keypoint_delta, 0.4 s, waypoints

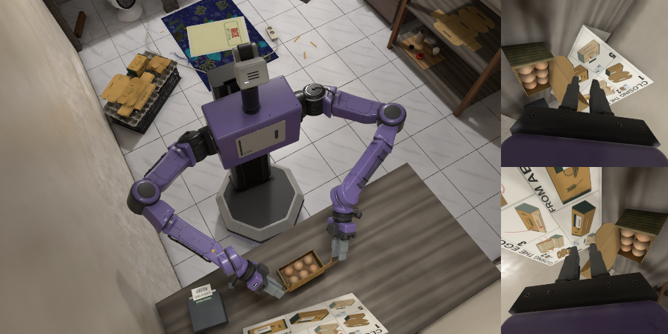R 1 1313 191, 73 57 -36, -17 67 72, 22. L 212 1312 307, -9 58 -81, 52 -67 -53, 23. Base. Camera 1480, -6 89 44, 100 7 0

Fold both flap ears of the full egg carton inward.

R516502522499496498501497498 L474501498501497498496503503 B500500500
